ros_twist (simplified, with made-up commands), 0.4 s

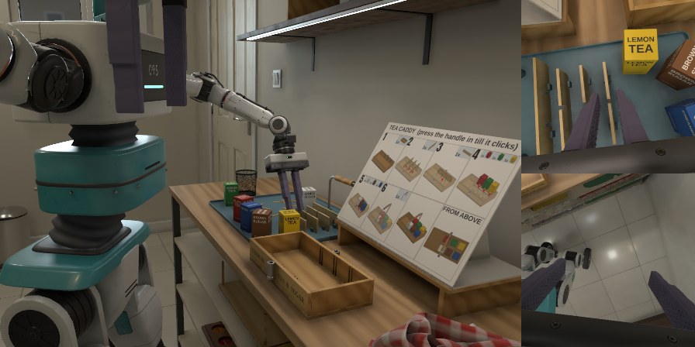R 288 -359 417, 0 0 -100, 0 -100 0, 128. L 424 388 71, 22 -38 -90, -87 -50 0, 26. Base. Camera 454 -798 432, -11 97 -21, 99 11 1

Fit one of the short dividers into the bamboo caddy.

right_twist: {linear: {x: 0.000, y: 0.000, z: 0.000}, angular: {x: 0.00, y: 0.00, z: 0.00}}
right_gripper: {position: 0.128}
left_twist: {linear: {x: -0.002, y: 0.004, z: -0.052}, angular: {x: 0.00, y: 0.00, z: 0.00}}
left_gripper: {position: 0.026}
cmd_vel: {linear: {x: 0.000, y: 0.000}, angular: {z: 0.000}}
